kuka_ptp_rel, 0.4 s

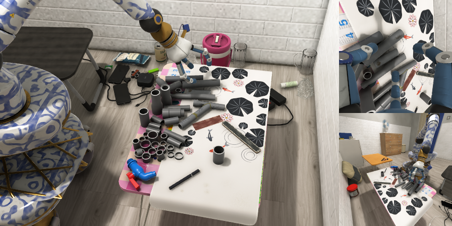R joints -53 51 -18 96 158 -4 -69, 573 358 402, 54 16 -83, 64 -72 27, 74, tips 0 -45 146, 38 23 146, -39 22 146. Torso joints 101. Camera 753 -681 1236, -19 69 -70, 98 21 -6

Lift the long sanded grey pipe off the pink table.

PTP_REL {A1 0.55, A2 2.26, A3 1.62, A4 -3.22, A5 -6.83, A6 -2.34, A7 6.83}
GRIP(73.7)
